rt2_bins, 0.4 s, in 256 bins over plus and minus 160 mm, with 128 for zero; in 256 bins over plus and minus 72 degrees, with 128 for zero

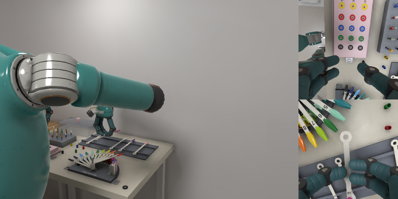R 458 -145 72, -1 -1 -100, 43 90 -2, 2, tips 0 -11 130, 12 9 130, -12 9 131. L 331 79 142, 0 1 -100, 99 -16 0, 29, tips 0 24 146, 12 -22 147, -12 -22 147. Base. Camera -436 -586 474, 94 25 -23, 26 -96 1

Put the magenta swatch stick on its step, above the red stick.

0 53 92 128 127 128 103 255 128 128 128 128 128 128 128 128 128 128 128 128 128 128 128 196 128 128 128 128 128 128 128 128 128 128 128 128
